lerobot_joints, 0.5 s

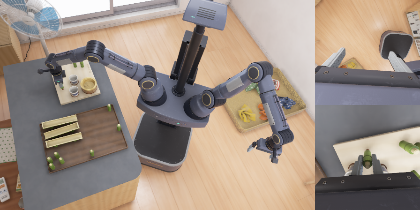R joints 66 36 -22 70 12 56 -30, 159 -726 83, 0 0 -100, -84 -55 0, 21. L joints 40 2 0 95 -16 71 -36, 306 497 275, 0 0 -100, 0 -100 0, 110. Torso joints 535. Camera 938 -37 1509, -51 -4 -86, -27 95 12
{"right_j1.pos": 66.1, "right_j2.pos": 36.2, "right_j3.pos": -21.6, "right_j4.pos": 69.9, "right_j5.pos": 12.0, "right_j6.pos": 56.2, "right_j7.pos": -30.0, "right_grip.pos": 19, "left_j1.pos": 40.3, "left_j2.pos": 1.8, "left_j3.pos": 0.3, "left_j4.pos": 95.0, "left_j5.pos": -16.2, "left_j6.pos": 70.8, "left_j7.pos": -36.2, "left_grip.pos": 100, "t1.pos": 535.3}

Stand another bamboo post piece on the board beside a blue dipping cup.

{"right_j1.pos": 66.4, "right_j2.pos": 37.0, "right_j3.pos": -21.4, "right_j4.pos": 69.6, "right_j5.pos": 12.2, "right_j6.pos": 55.6, "right_j7.pos": -30.1, "right_grip.pos": 0, "left_j1.pos": 40.3, "left_j2.pos": 1.8, "left_j3.pos": 0.3, "left_j4.pos": 95.0, "left_j5.pos": -16.2, "left_j6.pos": 70.8, "left_j7.pos": -36.2, "left_grip.pos": 100, "t1.pos": 535.3}
